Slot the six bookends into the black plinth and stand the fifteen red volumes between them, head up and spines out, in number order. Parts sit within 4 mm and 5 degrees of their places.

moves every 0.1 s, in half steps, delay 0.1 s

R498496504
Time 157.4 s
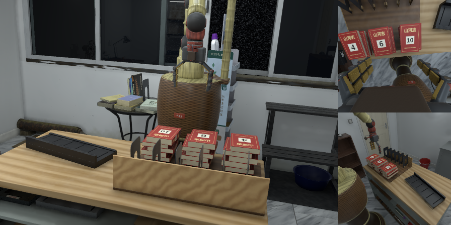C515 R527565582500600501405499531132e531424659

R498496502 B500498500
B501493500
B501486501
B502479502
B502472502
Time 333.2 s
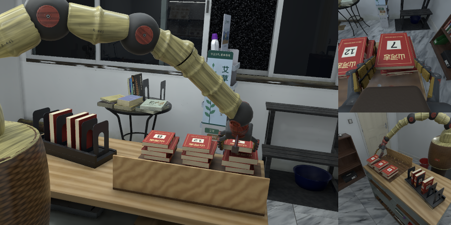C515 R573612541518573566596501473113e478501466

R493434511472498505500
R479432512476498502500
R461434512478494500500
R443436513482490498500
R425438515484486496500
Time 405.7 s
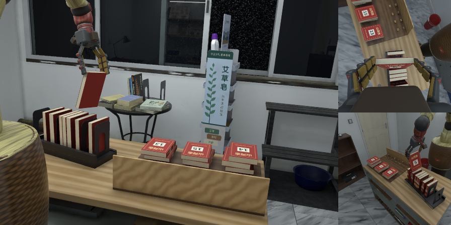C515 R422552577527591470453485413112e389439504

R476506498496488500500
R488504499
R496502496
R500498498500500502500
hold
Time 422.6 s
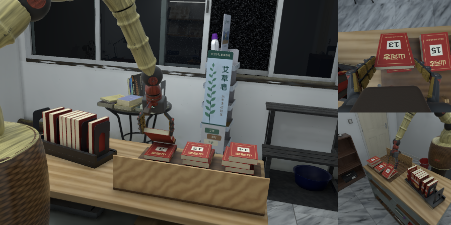C515 R492611569508594533596501473112e442461498

R500446522471500507500
R494438521470496505500
R482430520474492502500
R465422517480488498500
R447416515482484496500
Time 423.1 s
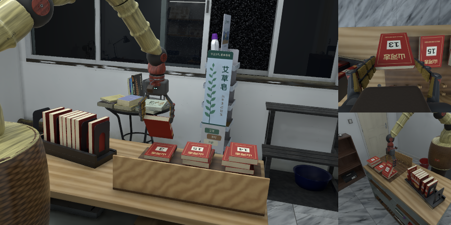C515 R490596575504600508598498478112e435459503

R433414512484478496500
R421414512483474494500
R415416510483472494500
R411418511483470494500
R407422513485470493500
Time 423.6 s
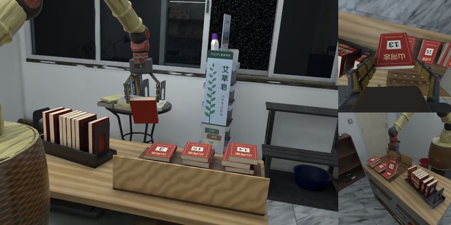C515 R471576578509599495600491501112e420449504

R403430513485470493500
R399436514485470493500
R395444512483470494500
R391450514483472494500
R387456515483472494500
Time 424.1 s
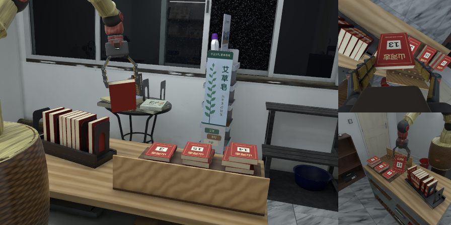C515 R447561582518597485595486528112e404442504

R387458515485470493500
R387460515485470493500
R389460513485470493500
R391462514485470493500
R391462516485472493500
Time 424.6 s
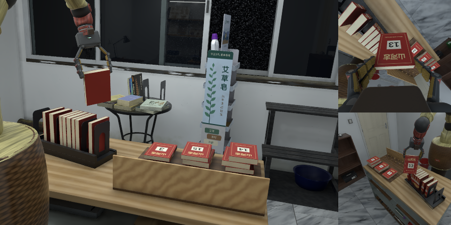C515 R419552587529593479583486554112e387440506

R393468516485472493500
R393478514485470493500
R393490514485470493500
R393498514485472493500
R395508514485472493500
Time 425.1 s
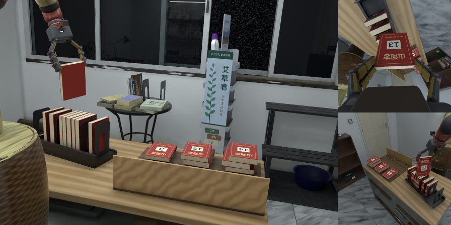C515 R391548592541588475566490574112e371444511

R399518514485472493500
R407526513487474493500
R423528511489478495500
R440524506492484497500
R460518502494488499500
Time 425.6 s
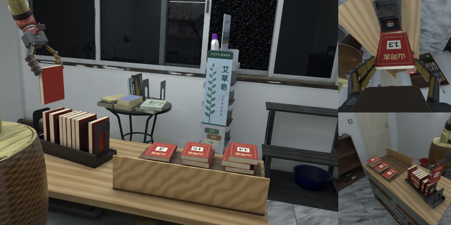C515 R369555595551582475549496587112e357454517

R476512500498492498500
R490508499
hold
hold
R502496498
